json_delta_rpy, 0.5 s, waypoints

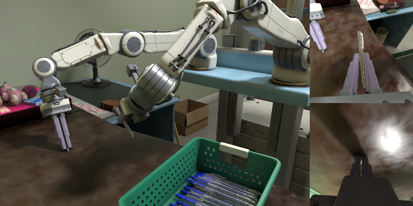R 893 -220 15, 5 44 -90, -99 12 0, 4. L 767 -86 103, -19 -77 -61, -98 20 5, 10. Camera 1161 473 387, -64 -69 -33, -73 69 -2

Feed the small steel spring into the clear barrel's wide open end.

{"right": {"position": {"x": -3.4, "y": 3.1, "z": 62.0}, "rotation": {"roll": -8.3, "pitch": -9.2, "yaw": 12.1}, "grip": 0.00}, "left": {"position": {"x": 5.9, "y": -3.7, "z": 17.8}, "rotation": {"roll": -6.0, "pitch": 4.7, "yaw": 3.3}, "grip": 0.08}}
